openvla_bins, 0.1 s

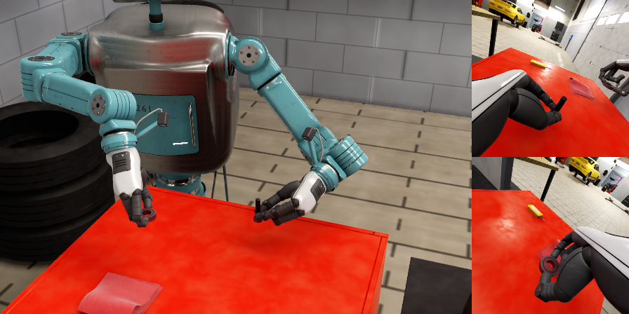R -166 116 1064, 27 85 46, 0 48 -88, 17, tips 17 24 107, 17 68 108, 6 44 66. L 50 112 1133, -90 38 21, 0 -48 88, 0, tips 15 -37 124, 16 -56 125, 6 -44 67. Camera 1544, -1 -88 -48

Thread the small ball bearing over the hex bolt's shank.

136 118 140 128 128 128 6 128 128 128 128 128 128 128 128 128 112 124 134 128 128 128 0 128 129 129 128 127 129 128 128 127
